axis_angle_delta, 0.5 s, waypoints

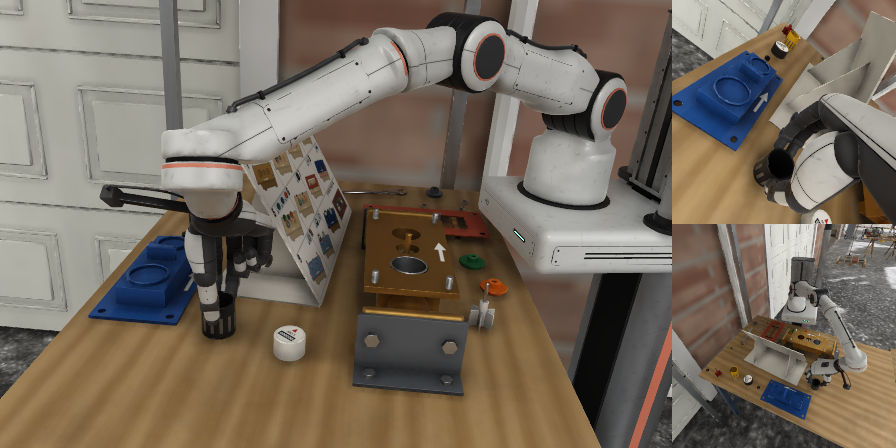R 704 230 56, 0 0 -100, -17 -99 0, 44, tips 21 32 177, 34 98 178, 9 98 178, -14 57 93, -31 56 83. Base. Camera 647 993 516, -13 -91 -40, -99 12 6

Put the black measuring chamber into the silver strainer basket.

position: 0.0 -0.1 1.3; gripper: 2.8; thumb: 0.2 1.7 -0.4; index: -0.1 -0.9 -0.2; middle: -0.1 -0.9 -0.2; ring: 0.0 0.1 -0.8; little: 0.1 0.2 -0.7
base: 0.0 0.0 0.0
